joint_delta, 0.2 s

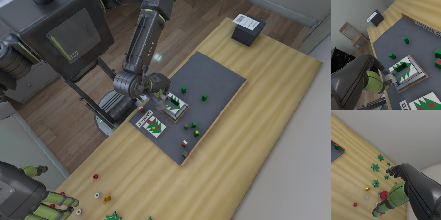R joints 90 64 -52 105 -104 98 -145, 480 -336 273, 0 0 -100, 100 0 0, 96, tips 15 -12 123, 21 106 124, 4 106 125, -13 107 122, -28 104 102. L joints 114 3 -116 87 106 -104 163, 450 61 110, -1 0 -100, -2 -100 0, 4, tips 15 -33 125, 16 -60 125, 7 -44 68, -10 -41 61, -21 -40 55. Torso joints 374. Base. Camera 673 -151 672, -28 28 -92, 77 64 -4

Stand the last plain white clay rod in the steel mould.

R500501500500500500500500 L497497501496502500506496t500495499i501505498m500500500r500500500l500500500 B500500500
